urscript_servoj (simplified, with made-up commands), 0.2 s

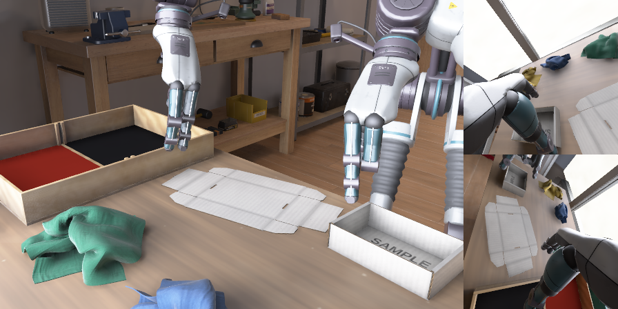R joints 21 89 -17 124 69 -54 1, 514 -457 127, -12 -28 -95, 80 55 -26, 119, tips 21 -14 152, 30 130 154, 6 130 155. L joints 82 23 -82 118 26 -98 86, 593 -97 116, 0 0 -100, -100 0 0, 83, tips 22 14 152, 22 -126 154, 8 -54 93. Torso joints 484. Camera 1245 -22 401, -85 -37 -38, -40 92 0
right: servoj([0.3663, 1.5561, -0.2943, 2.1558, 1.2057, -0.9352, 0.0106])
right: rq_move(0)
right: set_thumb([0.021, -0.014, 0.152])
right: set_index([0.030, 0.130, 0.154])
right: set_middle([0.006, 0.130, 0.155])
left: servoj([1.4379, 0.3972, -1.4295, 2.0608, 0.4557, -1.7084, 1.4932])
left: rq_move(77)
left: set_thumb([0.022, 0.014, 0.152])
left: set_index([0.022, -0.126, 0.154])
left: set_middle([0.008, -0.054, 0.093])
set_torso([0.484])

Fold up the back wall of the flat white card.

right: servoj([0.4092, 1.4758, -0.2837, 2.1317, 1.3320, -1.0168, -0.2316])
left: rq_move(76)
left: set_index([0.022, -0.130, 0.153])
left: set_middle([0.008, -0.054, 0.094])
